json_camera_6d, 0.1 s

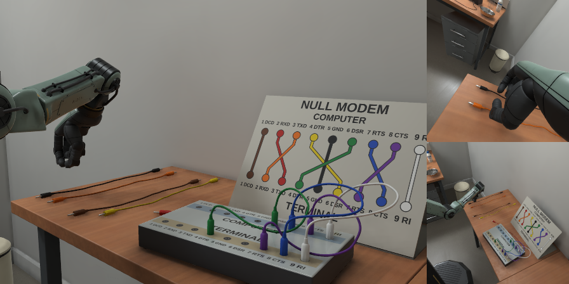R -375 67 1075, -7 100 0, -65 -5 76, 7, tips 22 38 129, 24 75 131, 8 53 90, -14 48 79. Base. Camera 326, 0 -99 -17
{"arm": {"position": [-0.375, 0.067, 1.075], "rotation": [-0.757, -0.054, -0.652, -0.650, -0.051, 0.759], "gripper": 0.007, "thumb": [0.022, 0.038, 0.129], "index": [0.024, 0.075, 0.131], "middle": [0.008, 0.053, 0.090], "ring": [-0.014, 0.048, 0.079]}, "base": [0.000, 0.000, 0.000]}

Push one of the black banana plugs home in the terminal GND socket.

{"arm": {"position": [-0.398, 0.081, 1.094], "rotation": [-0.709, -0.135, -0.693, -0.687, -0.090, 0.721], "gripper": 0.007, "thumb": [0.022, 0.037, 0.129], "index": [0.024, 0.075, 0.131], "middle": [0.008, 0.053, 0.090], "ring": [-0.014, 0.048, 0.079]}, "base": [0.000, 0.000, 0.000]}
